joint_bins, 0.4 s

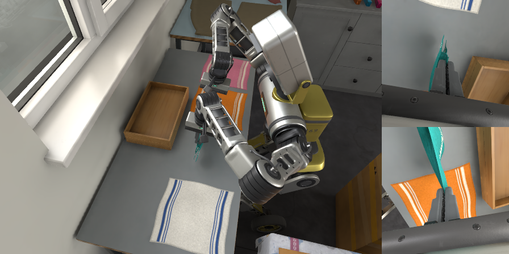R joints 128 30 -95 121 -61 88 13, 313 -72 164, 13 -3 -99, 96 -25 13, 2. L joints 133 41 -108 117 -62 84 -35, 367 135 163, 12 -3 -99, 96 -25 12, 2. Torso joints 239. Base. Camera 392 681 931, 0 -62 -78, -100 0 0

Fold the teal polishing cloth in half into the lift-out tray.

135 157 127 136 111 141 107 0 133 100 132 114 120 113 145 0 128 128 128 128
